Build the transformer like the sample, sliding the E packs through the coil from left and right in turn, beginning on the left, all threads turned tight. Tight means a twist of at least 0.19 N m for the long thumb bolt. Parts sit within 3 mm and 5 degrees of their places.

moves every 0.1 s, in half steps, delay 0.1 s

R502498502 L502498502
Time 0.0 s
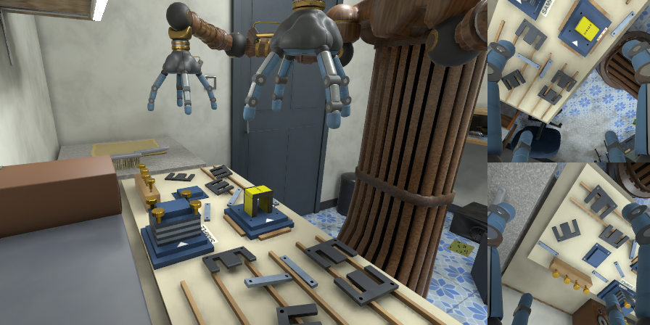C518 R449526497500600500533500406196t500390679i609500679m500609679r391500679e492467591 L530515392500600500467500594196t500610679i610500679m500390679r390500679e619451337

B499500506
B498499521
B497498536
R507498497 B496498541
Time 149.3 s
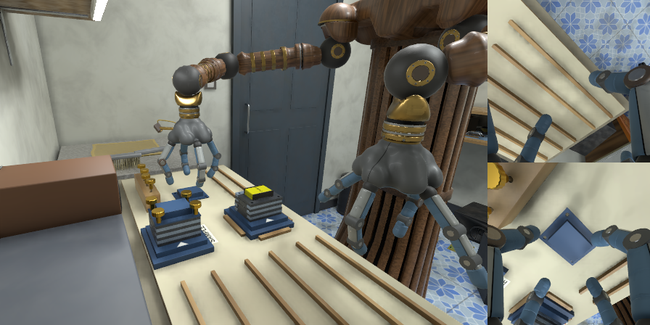C518 R462575452501600500587499549099t500434680i554500679m500553679r446500679e484491553 L565567359500600500587500549088t500554679i646500658m500446679r354500657e663468335

R495510505t500513500
R502506502t500503499i493500499m500493499r507500499
R501506504t500503499i499500500m500499500r501500500
R501506504t500502500m500501500
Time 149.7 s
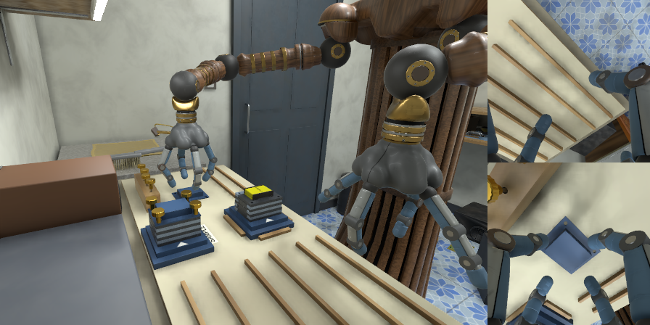C518 R460578453501600500587499549083t500446679i549500679m500548679r451500679e484492554 L565567359500600500587500549088t500554679i646500658m500446679r354500657e663468335

R499506504r498500500
Rt500502500
R500502502
R502502502
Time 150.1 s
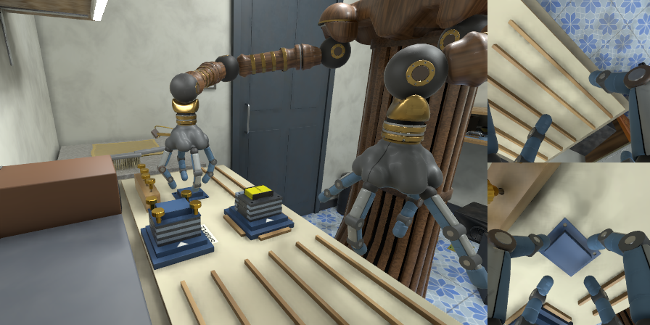C518 R460579453501600500587499549082t500449679i550500679m500550679r449500679e484492553 L565567359500600500587500549088t500554679i646500658m500446679r354500657e663468335

R501502504
hold
hold
R502500502
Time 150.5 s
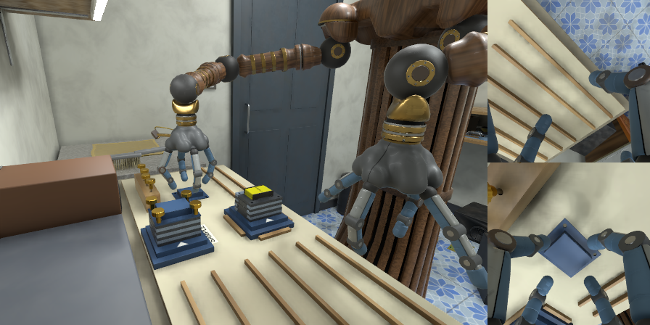C518 R460580453501600500587499549082t500449679i550500679m500551679r449500679e484493554 L565567359500600500587500549088t500554679i646500658m500446679r354500657e663468335

hold
hold
hold
R502512502
R502524502500500502500
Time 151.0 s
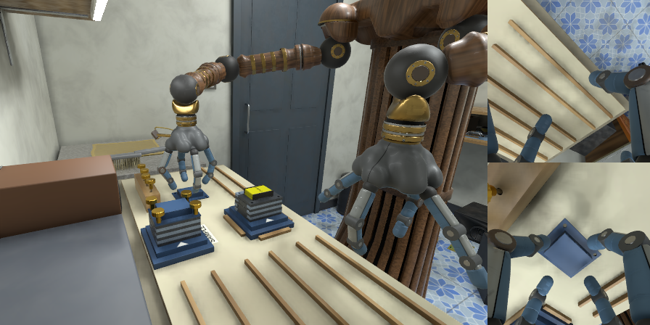C518 R460580453501600500587499549082t500449679i550500679m500551679r449500679e484494553 L565567359500600500587500549088t500554679i646500658m500446679r354500657e663468335

R504526503
R502522502
R502512502
hold
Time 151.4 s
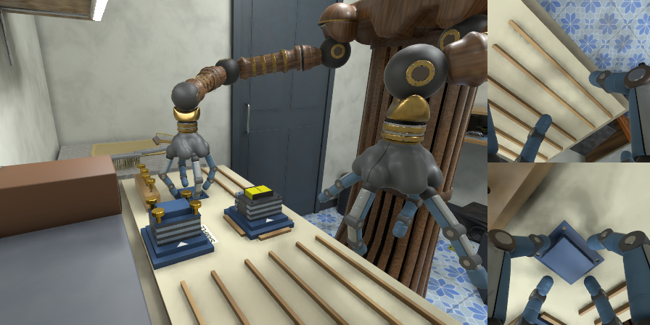C518 R460586453500600500587500549082t500449679i550500679m500551679r449500679e485496553 L565567359500600500587500549088t500554679i646500658m500446679r354500657e663468335

hold
Rt500503500i497500500m500497500r503500500
Rt500508500i491500500m500492500r508500500
Rt500512500i488500500m500488500r512500500
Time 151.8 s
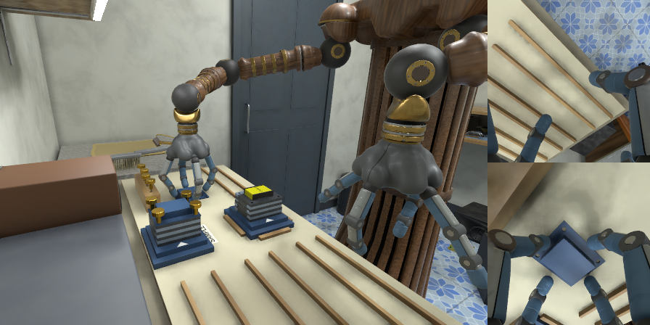C518 R460586453500600500587500549079t500451679i549500679m500549679r451500679e485496553 L565567359500600500587500549088t500554679i646500658m500446679r354500657e663468335

Rt500512500i487500500m500488500r512500500
Rt500499500i487500500m500488500r512500500
Ri488500500m500500499r512500500
Rt500508497i496500497m500492496r504500498
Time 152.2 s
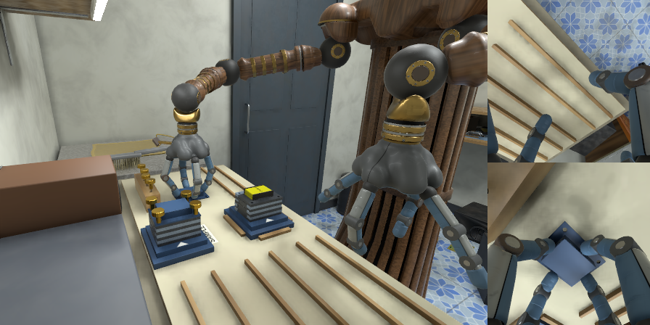C518 R461586453500600500587500549066t500456680i535500680m500541681r464500679e485496553 L565567359500600500587500549088t500554679i646500658m500446679r354500657e663468335

Rt500516495i492500494m500487494r508500495
Rt500519494i486500491m500480492r514500491
Rt500516494r514499493
Rm500479492
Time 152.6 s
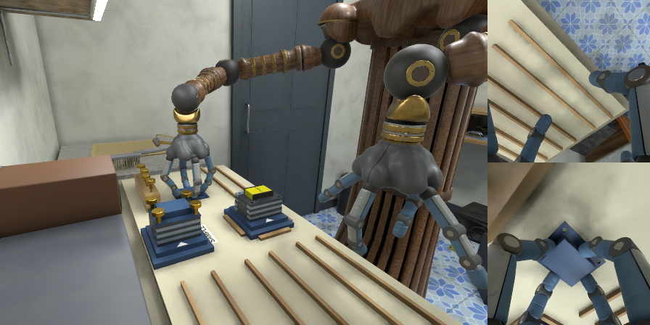C518 R460586453500600500587500549063t500459679i533500677m500542679r466500677e485496553 L565567359500600500587500549088t500554679i646500658m500446679r354500657e663468335

Ri487499494
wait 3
R500496502
R500492502
R502490502
R501488504
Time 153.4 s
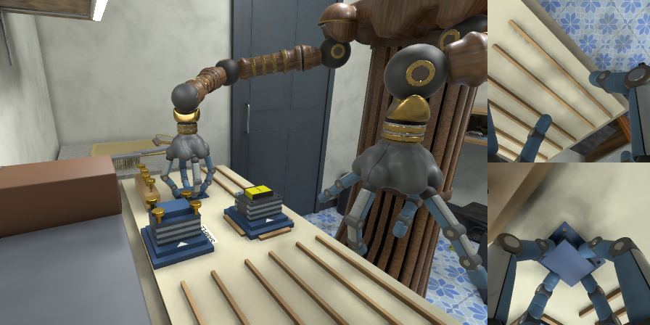C518 R460585453500600500587500549063t500459679i533500677m500542679r466500677e485496553 L565567359500600500587500549088t500554679i646500658m500446679r354500657e663468335

R502482502
R509476496e496482487
R523470488e497480485
R544456472e497482473
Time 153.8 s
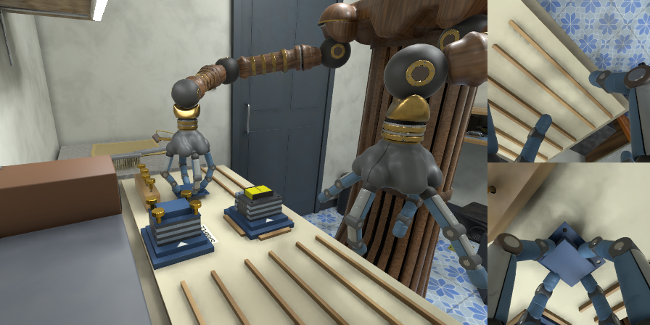C518 R461581452500600500587500549063t500459679i533500677m500542679r466500677e484493553 L565567359500600500587500549088t500554679i646500658m500446679r354500657e663468335

R563442457e497476461
R577434448e498470455
R584434443
R587442441
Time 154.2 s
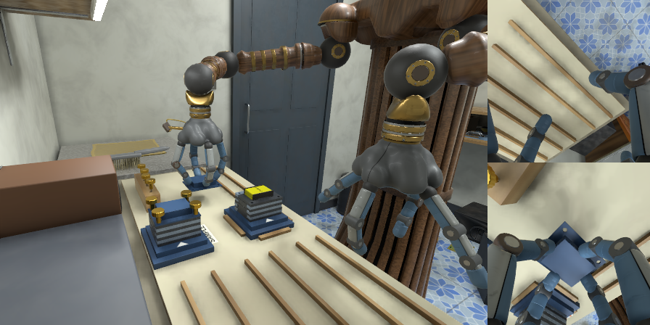C518 R478567440500600500587501549063t500459679i533500677m500542679r466500677e484486544 L565567359500600500587500549088t500554679i646500658m500446679r354500657e663468335

R589454438i488499495r512498495e507484430
R594468437e511488421
R596480433e515496421
R594490437e519504420
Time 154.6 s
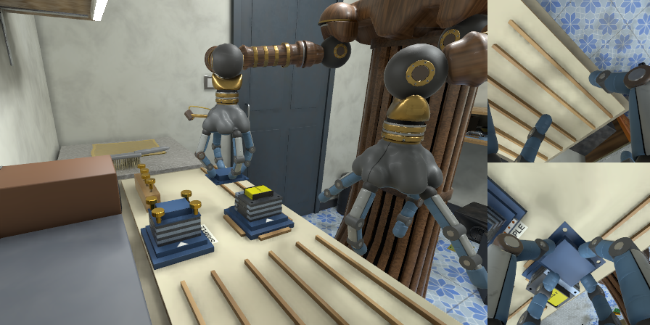C518 R499560425500600500587500549063t500459679i533500678m500542679r466500678e486484529 L565567359500600500587500549088t500554679i646500658m500446679r354500657e663468335

R584498443e520504426
R558506462
R532510482
R511506496
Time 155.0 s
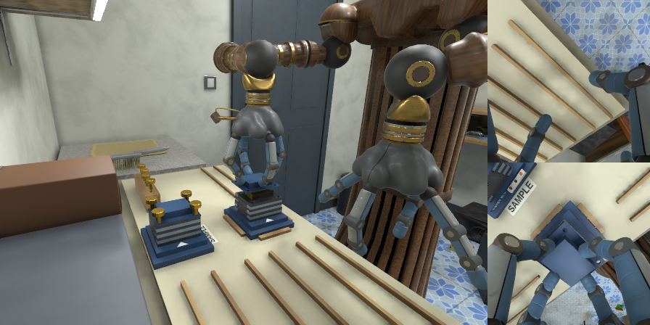C518 R512561416500600500587500549063t500459679i533500678m500542679r466500678e489485518 L565567359500600500587500549088t500554679i646500658m500446679r354500657e663468335

hold
R499498504
hold
hold
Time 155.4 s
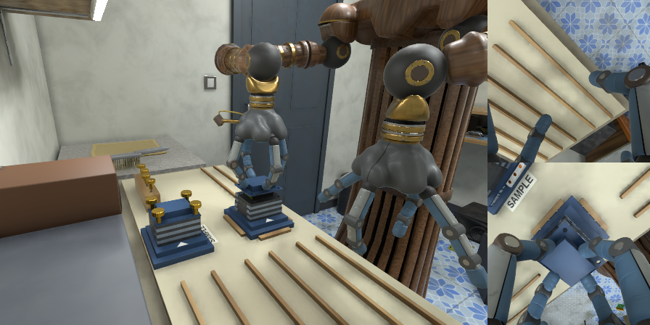C518 R512562416500600500587500549063t500459679i533500678m500542679r466500678e489485518 L565567359500600500587500549088t500554679i646500658m500446679r354500657e663468335

R502500502
R502504502498500500500
R502510502
R501514504
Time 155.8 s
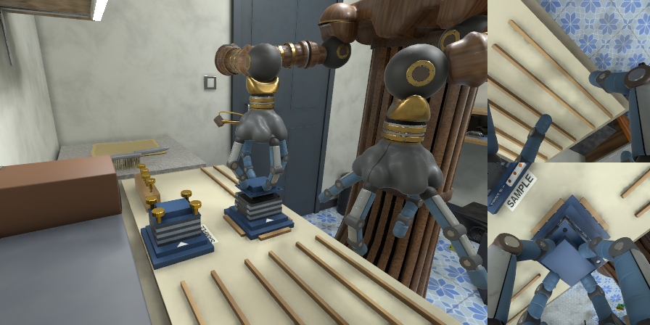C518 R512563415500600499587500549063t500459679i533500678m500542679r466500678e489486518 L565567359500600500587500549088t500554679i646500658m500446679r354500657e663468335

R502516502i489498495m500478491r512499495
R502516502
R502508502
hold
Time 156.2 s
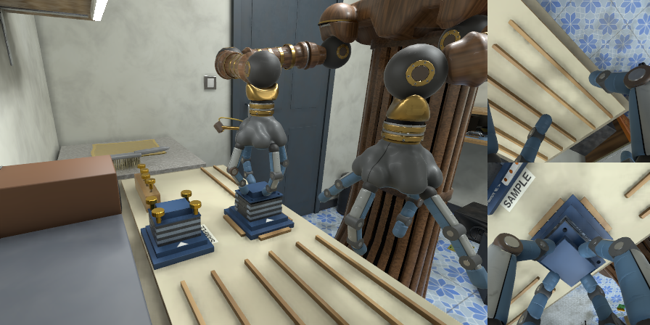C518 R513567415500600499587500549063t500459679i533500678m500541679r466500678e490488518 L565567359500600500587500549088t500554679i646500658m500446679r354500657e663468335

hold
R499498504t500512496i491499497m500483494r509499497
R497500504t500504499i497500499m500494498r503500499
Rt500499500i501500500m500501500r499500500
Rt500499500i501500500m500501500
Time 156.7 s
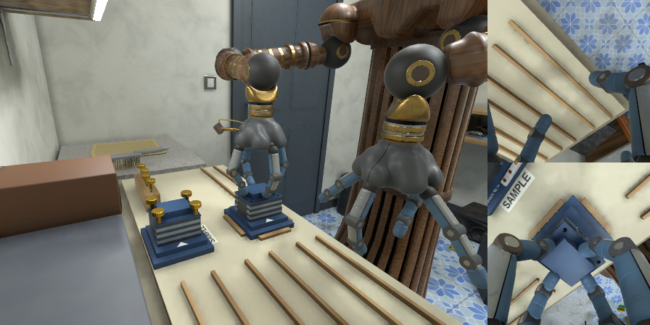C518 R512567415500600499587500549065t500458679i534500678m500542679r465500678e490488518 L565567359500600500587500549088t500554679i646500658m500446679r354500657e663468335

Rt500498500i502500500m500501500r498500500
Rt500498500i502500500m500502500r498500500
Rt500495500i507500500m500505500r493500500
Rt500492499i513500500m500509499r487500500
Rt500495499i513500500m500506499
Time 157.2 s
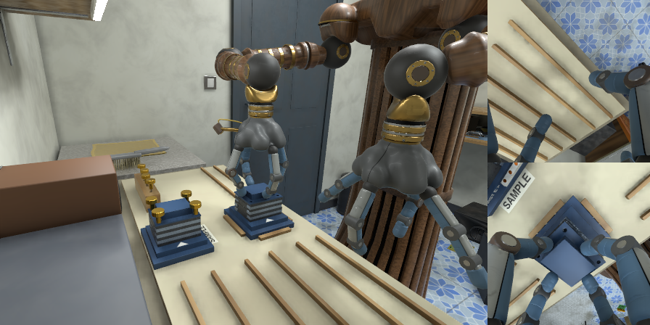C518 R512567415500600499587500549077t500452679i542500678m500548679r458500678e490488518 L565567359500600500587500549088t500554679i646500658m500446679r354500657e663468335

Ri509500501m500503500r492500501
R501496504
R499482504
R491468504500502500500e498478498
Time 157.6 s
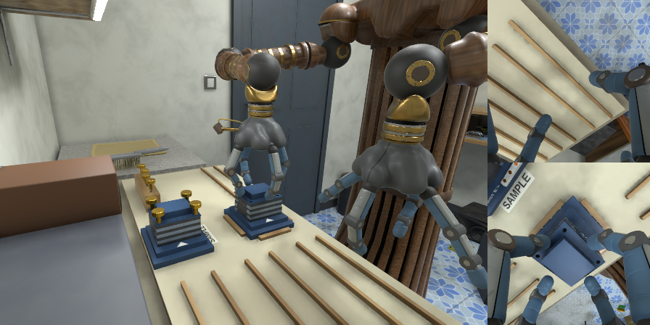C518 R512566416500600499587500549082t500449679i550500679m500551679r450500679e490488518 L565567359500600500587500549088t500554679i646500658m500446679r354500657e663468335

R461464511500512500500
R427468519498522500500t500502500i497500500m500497500r503500500
R401480526498530500500t500508500i491500500m500491500r509500500
R388492529498534500500t500511500i488500500m500487500r512500500e490496529
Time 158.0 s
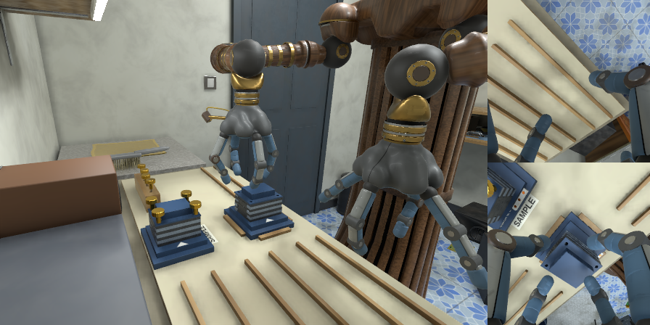C518 R497559419500600499594500535076t500452679i547500679m500548679r453500679e487484524 L565567359500600500587500549088t500554679i646500658m500446679r354500657e663468335

R386498529498534500500t500512500i488500500m500487500r513500500e493496527
R385496529498536502500t500512500i487500500m500487500r513500500e495500517
R386496529500536502500i492500499m500492499r504500499e498500512
R386498529500534500500t500503499i493500498m500493498r507500498e500500502
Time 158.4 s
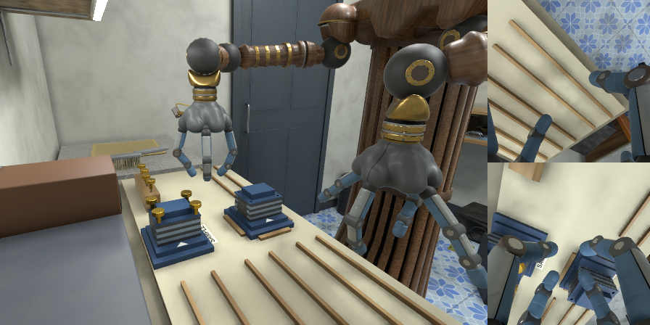C518 R472559424500600498600500508046t500467679i533500679m500533679r467500679e486484530 L565567359500600500587500549088t500554679i646500658m500446679r354500657e663468335

R385496527498534500500t500501500i498500500m500497500r503500500
R386498529498534502500t500501500i498500500m500498500r502500500
R393498528498534502500t500506498i493500497m500493497r506500497
R404498524498530502500t500501500i498500500m500498500r502500500
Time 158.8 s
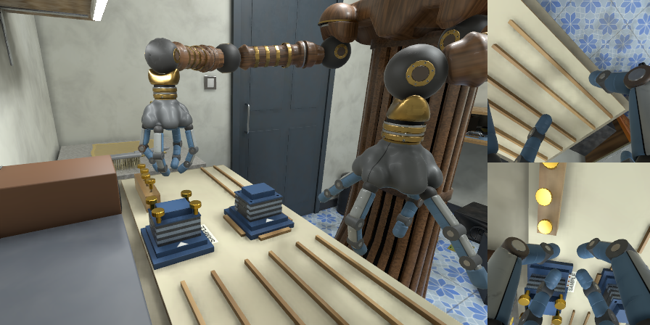C518 R446559430501600497598498482040t500470678i529500678m500529678r471500678e486484529 L565567359500600500587500549088t500554679i646500658m500446679r354500657e663468335

R436506516500520502500t500501500i499500500m500498500r502500500e507500473
R470516508500510502500t500503499i494500498m500494498r506500498
R491510504499504504500t500499500i501500500m500501500r499500500
R499502504t500503499i495500498m500495498r505500498
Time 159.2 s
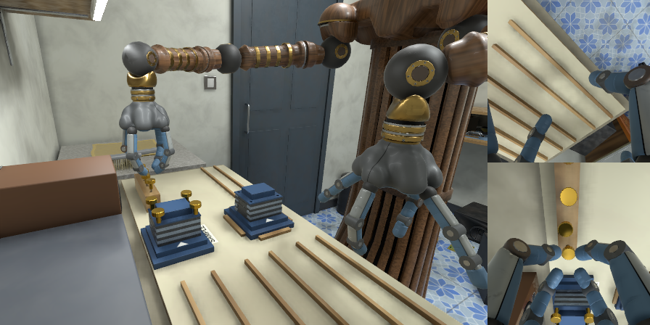C518 R437562432501600497596498472033t500472677i525500677m500524677r475500677e487485527 L565567359500600500587500549088t500554679i646500658m500446679r354500657e663468335

Rt500499501i504500502m500505502r496500502
Rt500501500i498500500m500498500r502500500
R502502502t500505498i492500497m500492497r508500497
R504514501t500499501i503500501m500503501r497500501
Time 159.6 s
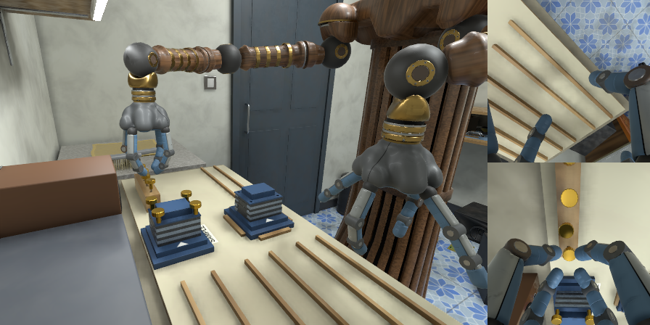C518 R437562432500600496596499472030t500473677i523500677m500523677r476500677e487485527 L565567359500600500587500549088t500554679i646500658m500446679r354500657e663468335

R506528501r495500502
R506532501498500502500
R504528503
R501516504i501500501
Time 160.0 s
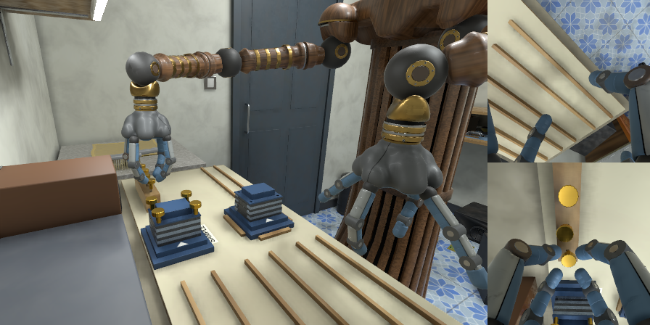C518 R437568432499600496596500472037t500471679i528500678m500528678r472500678e487489527 L565567359500600500587500549088t500554679i646500658m500446679r354500657e663468335

hold
hold
Rt500503500i497500500m500498500r502500500
Rt500508500i492500500m500493500r507500500
Rt500512500i488500500m500489500r511500500
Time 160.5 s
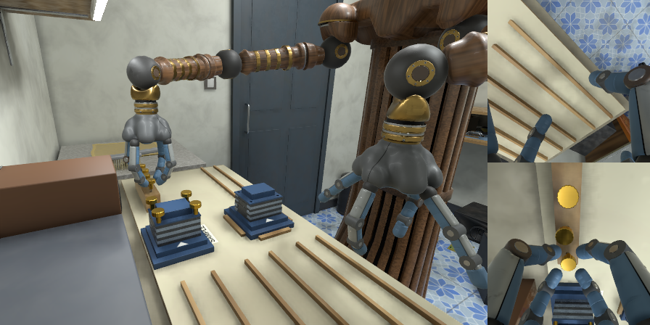C518 R437569432499600496596500472033t500474679i526500679m500527679r474500679e487489527 L565567359500600500587500549088t500554679i646500658m500446679r354500657e663468335

Rt500512500i488500500m500489500r512500500
Rt500503500i494500499m500495500r505500500
Rt500503498i495500497m500496497r504500497
Rt500508495i488500493m500488493r511500493
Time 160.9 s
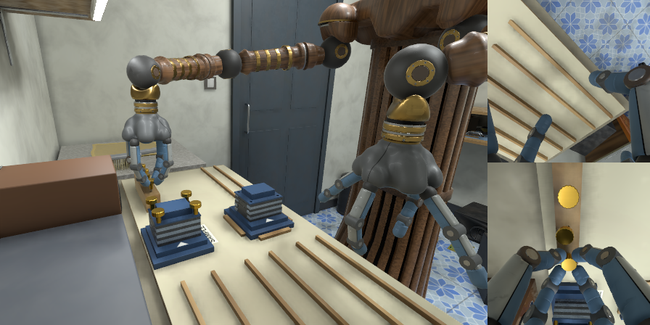C518 R437569432499600496596500472022t500480680i520500681m500521680r479500681e487489527 L565567359500600500587500549088t500554679i646500658m500446679r354500657e663468335

Rt500513492i482500489m500483489r517500489
Ri481500489m500482490r519500490
Rr518500490
hold
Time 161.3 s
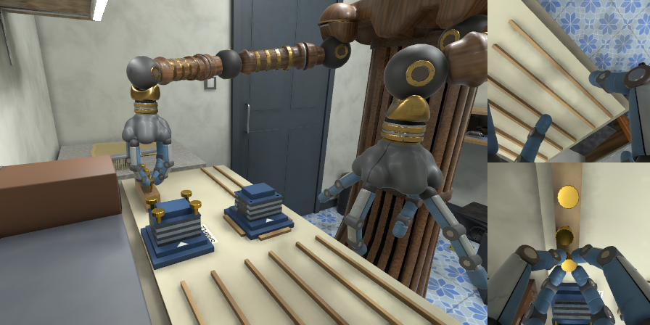C518 R437569432499600496596500472019t500482679i519500679m500520679r480500679e487489527 L565567359500600500587500549088t500554679i646500658m500446679r354500657e663468335

Ri482500490
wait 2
R504494503
R504490503
R501482504
